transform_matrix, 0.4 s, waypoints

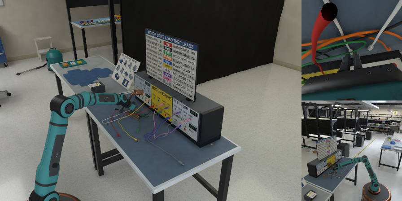R 965 229 18, 70 0 -71, 0 100 0, 11. Camera -125 -1305 1070, 56 69 -46, 77 -64 -2
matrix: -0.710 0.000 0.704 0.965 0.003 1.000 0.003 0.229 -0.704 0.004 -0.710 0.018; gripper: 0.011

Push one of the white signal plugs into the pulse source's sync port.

matrix: -0.707 0.036 0.706 0.969 0.023 0.999 -0.028 0.224 -0.707 -0.004 -0.708 0.180; gripper: 0.000
